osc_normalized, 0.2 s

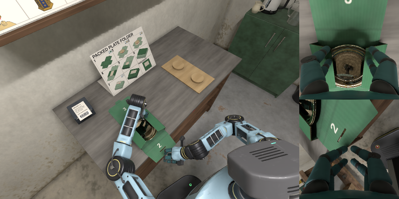R 307 46 835, 33 41 -85, -53 -66 -53, 6, tips 18 -11 131, 19 11 131, -19 11 131, -19 -11 131. L 577 83 861, 10 2 -99, 19 -98 0, 90, tips 19 53 131, 19 -52 131, -19 -53 131, -19 54 131. Base. Camera 146 249 1745, 48 -28 -83, -51 -86 0

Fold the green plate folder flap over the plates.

[0.020, 0.004, -0.001, 0.000, 0.000, 0.000, 0.90, 0.000, 0.000, 0.000, 0.000, 0.000, 0.000, 0.000, 0.000, 0.000, 0.000, 0.000, 0.000, 0.000, 0.000, 0.000, 0.000, 0.000, 0.000, -0.61, 0.000, 0.000, 0.000, 0.000, 0.000, 0.000, 0.000, 0.000, 0.000, 0.000, 0.000, 0.000, 0.000, 0.000, 0.000]
